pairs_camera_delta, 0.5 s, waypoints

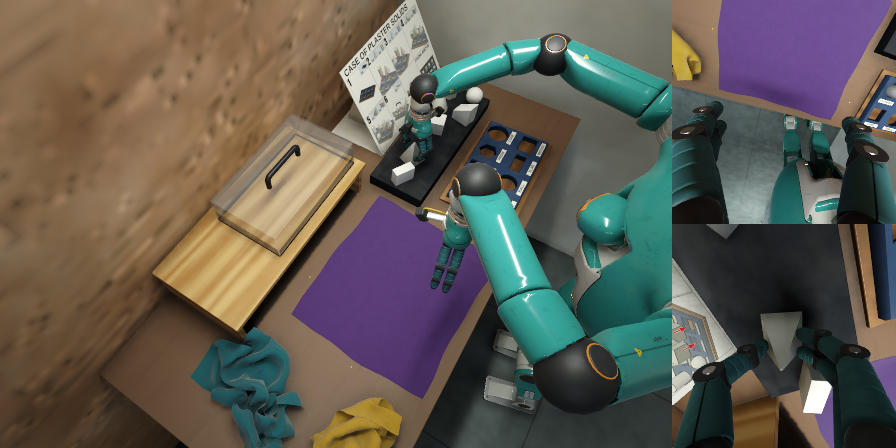R 227 -215 1329, 3 51 86, 58 69 -43, 30, tips 0 -26 146, 12 21 147, -12 22 147. L 229 58 916, 3 51 86, 35 -81 47, 126, tips 0 75 145, 12 -74 147, -12 -74 147. Base. Camera 1121, -4 -51 -86

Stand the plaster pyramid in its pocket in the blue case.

R: position x=+0 y=-6 z=-10 rotation rx=+0.1 ry=-0.2 rz=+0.0 grip=-18 thumb thumb_x=+0 thumb_y=+13 thumb_z=-3 index index_x=+0 index_y=-8 index_z=-2 middle middle_x=+0 middle_y=-7 middle_z=-2 | L: position x=+0 y=+0 z=+0 | base forward=+0 left=+0 turn_left=+0.0
